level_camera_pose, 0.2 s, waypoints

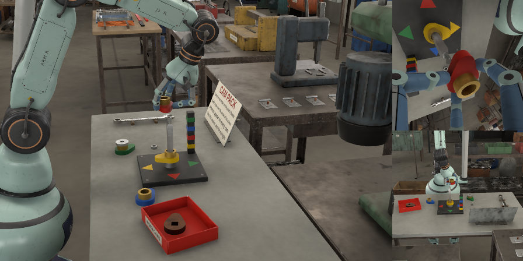R -83 428 1246, -41 90 15, -85 -43 31, 44, tips 0 -20 134, 34 16 151, -30 14 150. Base. Camera 640, 0 38 92, 100 0 0
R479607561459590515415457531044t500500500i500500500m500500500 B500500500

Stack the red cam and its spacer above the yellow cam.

R482607558460590514415457532030t500503499i485495497m514495497
